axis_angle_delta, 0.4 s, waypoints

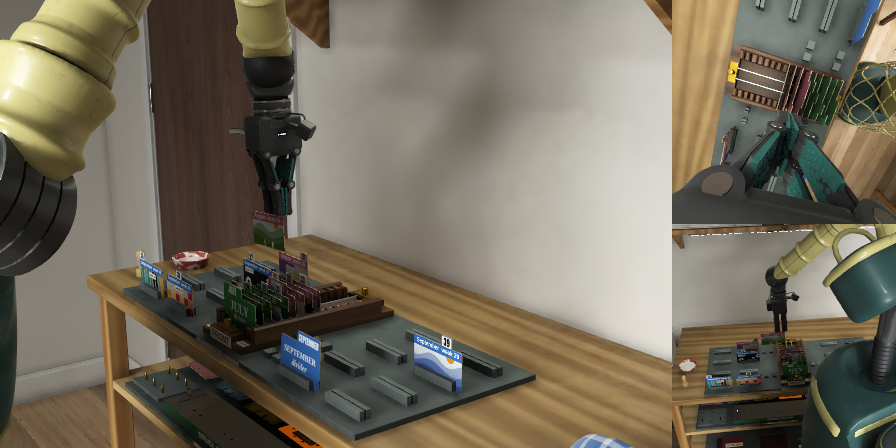R 698 -82 209, -2 -5 -100, -93 35 0, 0. Camera -486 -1029 541, 80 56 -24, 57 -82 -2

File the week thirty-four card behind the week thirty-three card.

position: -0.1 -7.9 -3.2; rotation: -0.95 0.32 -0.01 2.6; gripper: 0.0
